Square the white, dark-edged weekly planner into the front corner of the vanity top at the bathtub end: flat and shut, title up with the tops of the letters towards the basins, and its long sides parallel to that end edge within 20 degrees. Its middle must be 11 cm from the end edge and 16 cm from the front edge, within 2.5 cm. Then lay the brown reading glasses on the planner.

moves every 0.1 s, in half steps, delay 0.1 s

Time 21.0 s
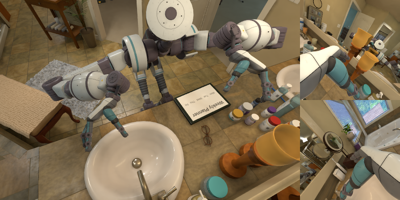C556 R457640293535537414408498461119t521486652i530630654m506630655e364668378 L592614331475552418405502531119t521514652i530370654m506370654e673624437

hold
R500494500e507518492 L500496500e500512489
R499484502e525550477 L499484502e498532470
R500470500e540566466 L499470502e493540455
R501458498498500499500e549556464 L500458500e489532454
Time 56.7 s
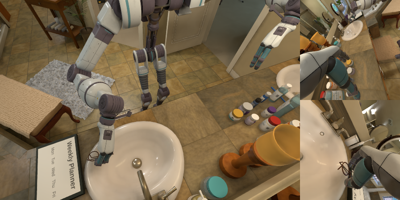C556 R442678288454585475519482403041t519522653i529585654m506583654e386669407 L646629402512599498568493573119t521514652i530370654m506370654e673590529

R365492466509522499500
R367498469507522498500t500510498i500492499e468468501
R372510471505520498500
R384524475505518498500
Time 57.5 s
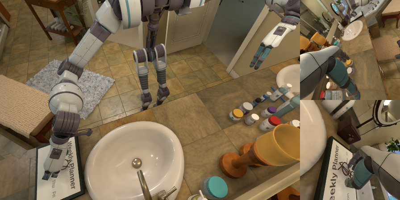C556 R390683277453588498490492401041t518522653i530585655m506583654e377661408 L646629402512599498568493573119t521514652i530370654m506370654e673591529

R498510499
Rt501507500i500494499
hold
hold
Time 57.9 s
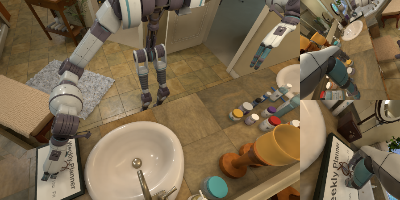C556 R389686277453588498490492401041t518522653i530585655m506583654e377662409 L646629402512599498568493573119t521514652i530370654m506370654e673591529

Rt501504499i500497499m500499499
Rt500500499i500501500m500501500
hold
Rt500499500i500501500
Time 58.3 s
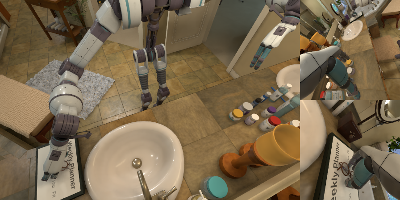C556 R389686277452588498490492401043t518521653i530586655m506583654e377662409 L646629402512599498568493573119t521514652i530370654m506370654e673591529

Ri500501500m500502500
Rt500499500i500501500m500502500
Rt500496500i500505500m500506500
Rt502494500i500511499m500512500
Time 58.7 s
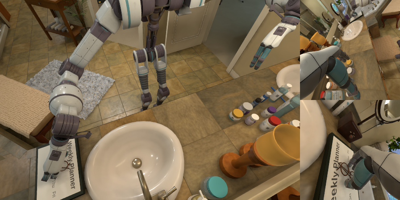C556 R389686277453588498490492401046t518520653i530587655m506585654e377662409 L646629402512599498568493573119t521514652i530370654m506370654e673591529

Rt502495500i500509499
Rt502499500
Rt501502500i500501500m500503500
Rt501503500
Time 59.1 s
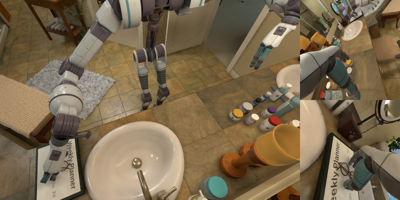C556 R389686277453588498490492401061t520515653i530597654m506596654e377662409 L646629402512599498568493573119t521514652i530370654m506370654e673591529

R500494500t501498500i500504500m500504500
R500482500t501495500i500506500m500506500
R502464505t500496500
R508448513
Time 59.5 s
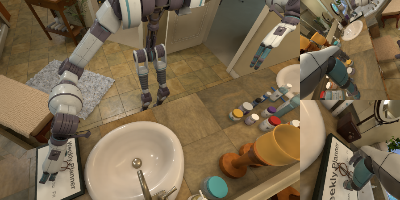C556 R389684277453588498490492401067t521514653i530602654m506601654e377662409 L646629402512599498568493573119t521514652i530370654m506370654e673591529

R518436534
R528430557
R536430572
R540432578
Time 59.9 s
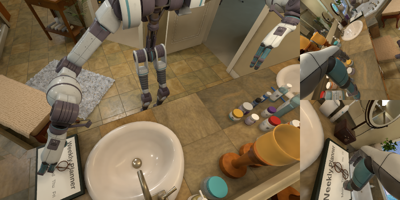C556 R393671285453588497490491401070t521513653i530603654m506603654e374659411 L646629401512599498568493573119t521514652i530370654m506370654e673591529

R534442570
R526456552
R514476531
R506490513
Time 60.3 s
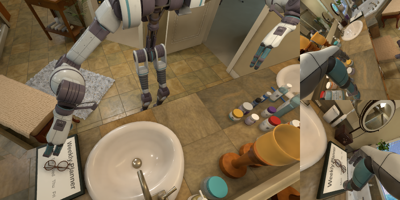C556 R399659298452588497490491401070t521513653i530603654m506603654e372659415 L647629402512599498568493573119t521514652i530370654m506370654e673591529

hold
hold
hold
hold
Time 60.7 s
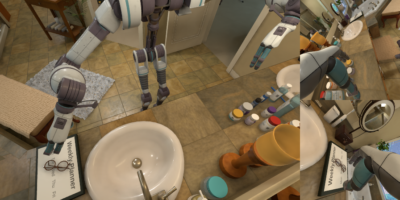C556 R400659299453588498490492401070t521513653i530603654m506603654e372659415 L646629402513599498568493573119t521514652i530370654m506370654e673591529

hold
hold
hold
hold
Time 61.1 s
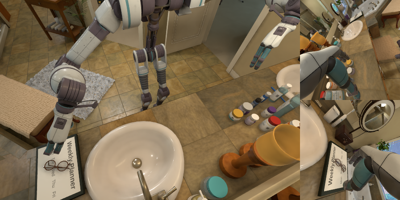C556 R400659299453588498490492401070t521513653i530603654m506603654e372658414 L646629402512599498568493573119t521514652i530370654m506370654e673591529

hold
hold
hold
hold
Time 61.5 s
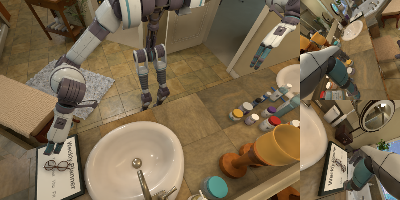C556 R400659299453588498490492401070t521513653i530603654m506603654e372658414 L646629402512599498568493573119t521514652i530370654m506370654e673591529

done
